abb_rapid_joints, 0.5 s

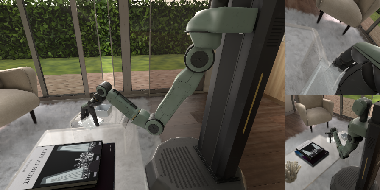R joints 25 19 106 -6 -90 15, 607 -251 460, 6 6 -100, 75 -66 0, 114, tips 19 -12 148, 27 123 150, 5 121 150, -16 121 145. Torso joints 160. Camera 395 639 1003, -13 -91 -40, -99 14 -1
MoveAbsJ [25.0,19.2,106.3,-6.4,-89.9,15.5], vmax, fine, tool0;
g_MoveTo 114.5;
Set_thumb [19.3,-11.5,147.9];
Set_index [27.3,122.8,149.9];
Set_middle [5.2,121.4,150.3];
Set_ring [-16.2,121.2,145.4];
Set_torso [160.3];

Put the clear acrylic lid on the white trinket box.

MoveAbsJ [28.1,19.9,107.8,-4.1,-89.4,12.1], vmax, fine, tool0;
g_MoveTo 99.7;
Set_thumb [19.2,14.1,152.5];
Set_index [27.2,112.3,152.7];
Set_middle [5.3,115.1,150.8];
Set_ring [-16.0,117.6,146.2];
